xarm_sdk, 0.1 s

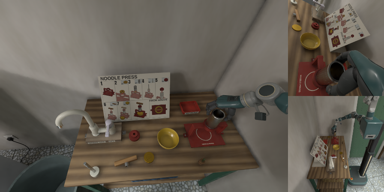R 457 -397 999, -1 0 -100, 56 83 0, 65, tips 15 7 125, 24 87 125, 6 87 125, -10 40 66, -21 39 59. Base. Camera 130 -12 1543, 66 -5 -75, -7 -100 0
arm.set_servo_cartesian([457.4, -396.6, 999.5, -179.8, -0.4, 145.7])
arm.set_gripper_position(578)
arm.move_thumb(14.9, 6.7, 124.7)
arm.move_index(23.6, 86.9, 125.5)
arm.move_middle(6.0, 87.0, 125.3)
arm.move_ring(-9.8, 40.4, 66.1)
arm.move_little(-21.5, 39.0, 59.4)
base.move(0.0, 0.0, 0.0)

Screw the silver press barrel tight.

arm.set_servo_cartesian([457.8, -395.0, 999.6, -179.9, -0.5, 173.7])
arm.set_gripper_position(580)
arm.move_index(23.6, 87.0, 125.5)
arm.move_middle(5.9, 87.2, 125.3)
arm.move_ring(-9.8, 40.4, 65.2)
arm.move_little(-21.3, 39.0, 59.5)
base.move(0.0, -0.1, 0.0)
